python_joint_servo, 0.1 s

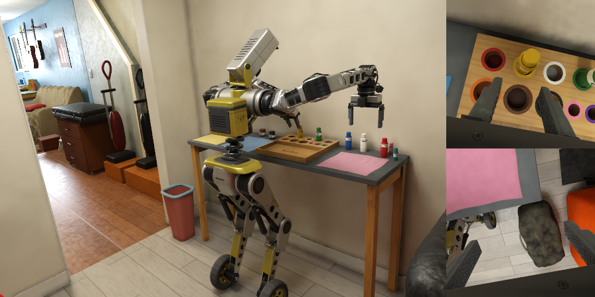R joints 59 124 -53 110 109 -93 -8, 207 -535 239, 0 0 -100, 0 -100 0, 110. L joints 104 12 -111 105 -110 71 -82, 463 -8 119, 47 -1 -88, -1 -100 0, 48. Torso joints 381. Base. Camera -1152 -1114 598, 65 70 -29, 71 -70 -9
right.servo_j([1.027, 2.167, -0.929, 1.928, 1.909, -1.629, -0.133])
right.gripper.move(0.110)
left.servo_j([1.823, 0.202, -1.939, 1.824, -1.919, 1.235, -1.426])
left.gripper.move(0.048)
torso.move(0.381)
base.move(0.000, 0.000, 0.000)

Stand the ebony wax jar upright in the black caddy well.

right.servo_j([1.027, 2.167, -0.928, 1.929, 1.909, -1.629, -0.132])
left.servo_j([1.838, 0.292, -1.956, 1.894, -1.932, 1.224, -1.445])
left.gripper.move(0.050)
